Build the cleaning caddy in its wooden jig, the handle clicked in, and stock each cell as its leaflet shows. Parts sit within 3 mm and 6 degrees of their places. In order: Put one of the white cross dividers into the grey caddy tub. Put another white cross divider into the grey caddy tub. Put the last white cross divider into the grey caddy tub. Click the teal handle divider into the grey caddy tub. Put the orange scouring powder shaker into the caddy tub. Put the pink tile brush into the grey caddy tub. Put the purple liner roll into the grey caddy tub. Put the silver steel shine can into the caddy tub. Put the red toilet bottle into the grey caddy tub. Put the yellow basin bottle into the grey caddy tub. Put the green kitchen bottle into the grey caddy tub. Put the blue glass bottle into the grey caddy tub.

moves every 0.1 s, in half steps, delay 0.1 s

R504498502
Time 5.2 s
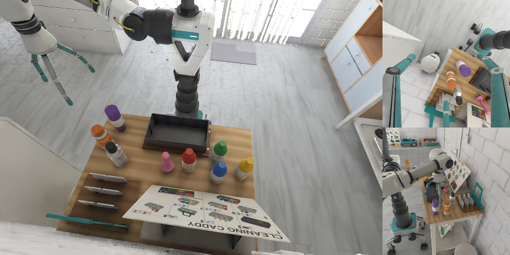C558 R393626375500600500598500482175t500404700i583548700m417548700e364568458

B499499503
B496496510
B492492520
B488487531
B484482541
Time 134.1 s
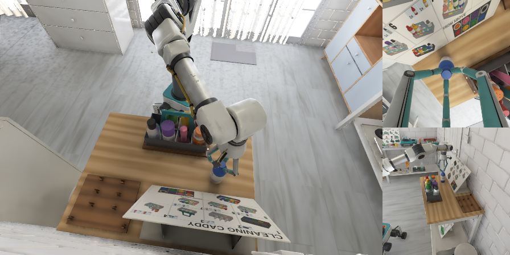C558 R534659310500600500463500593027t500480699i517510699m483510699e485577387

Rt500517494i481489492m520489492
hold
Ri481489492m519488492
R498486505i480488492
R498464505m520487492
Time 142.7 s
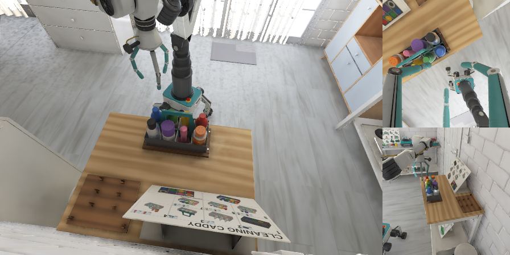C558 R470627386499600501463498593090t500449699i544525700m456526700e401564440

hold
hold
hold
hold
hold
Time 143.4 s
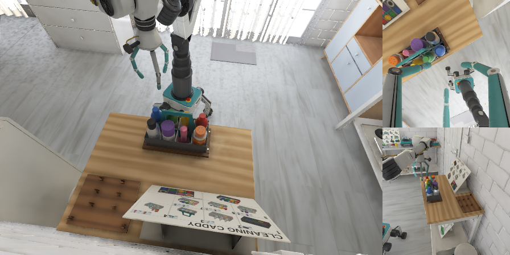C558 R470627386499600502463498593090t500449699i544525700m456526700e401564440

done
